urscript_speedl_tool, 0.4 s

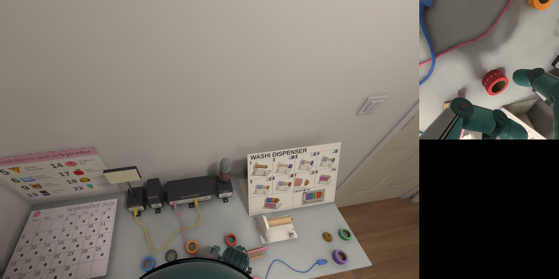R 68 845 191, 0 83 56, -1 -56 83, 55, tips 0 29 107, 35 20 153, -33 19 153. Base. Camera 913, 0 74 68, 100 0 0

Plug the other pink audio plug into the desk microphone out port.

speedl(in_tool([0.079, 0.054, 0.039, 0.01, -0.30, 0.50]), a=5)
rq_move(138)
set_thumb([0.000, 0.000, 0.000])
set_index([0.012, 0.007, -0.001])
set_middle([-0.016, 0.009, -0.001])
set_base([0.000, 0.000, 0.000])
